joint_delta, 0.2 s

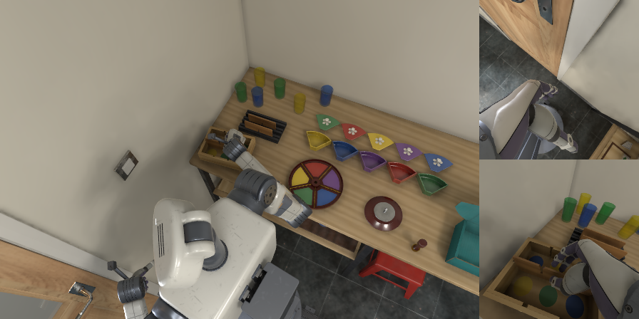R joints -18 15 24 119 -2 -70 75, 404 -477 74, 42 12 -90, 20 -98 -3, 16, tips 16 31 125, 26 62 126, 4 62 126, -10 40 61, -20 36 60. L joints -6 33 -27 135 22 -91 122, 355 129 96, 12 -71 -70, -34 -69 64, 96, tips 15 12 123, 21 -106 124, 4 -106 125, -13 -107 122, -28 -104 102. Torso joints 851. Base. Camera -182 72 1430, 32 -33 -89, -84 -53 -10

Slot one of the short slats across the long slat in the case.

R504507506518509473494499t499501500i499499500m501500500r500500501l501500500 B500500500
